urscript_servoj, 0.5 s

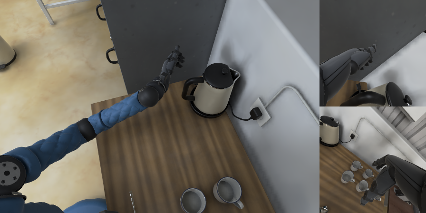R joints 132 13 -77 92 -96 102 -102, 510 2 387, 0 0 -100, 100 0 0, 96, tips 17 -13 122, 29 106 123, 6 107 125, -18 107 121. L joints 47 33 -5 91 165 64 -52, 729 525 218, 98 3 -21, 5 -99 9, 0, tips 67 -95 79, 27 -81 105, 6 -85 111, -16 -79 106. Torso joints 230. Camera 487 56 874, 12 44 -89, 96 -28 -1
servoj([2.3077, 0.2267, -1.3372, 1.6132, -1.6710, 1.7836, -1.7784]) # right
rq_move(0) # right
set_thumb([0.017, -0.013, 0.122]) # right
set_index([0.029, 0.106, 0.123]) # right
set_middle([0.006, 0.107, 0.125]) # right
set_ring([-0.018, 0.107, 0.121]) # right
servoj([0.8283, 0.5687, -0.0902, 1.5957, 2.8777, 1.1221, -0.9040]) # left
rq_move(255) # left
set_thumb([0.067, -0.095, 0.079]) # left
set_index([0.027, -0.081, 0.105]) # left
set_middle([0.006, -0.085, 0.111]) # left
set_ring([-0.016, -0.079, 0.106]) # left
set_torso([0.230])

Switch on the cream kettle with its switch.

servoj([2.3085, 0.2258, -1.3371, 1.6137, -1.6708, 1.7843, -1.7771]) # right
servoj([1.0986, 0.0481, 0.6188, 1.4696, 2.8601, 1.0912, -1.9020]) # left
set_thumb([0.067, -0.096, 0.079]) # left
set_index([0.027, -0.081, 0.104]) # left
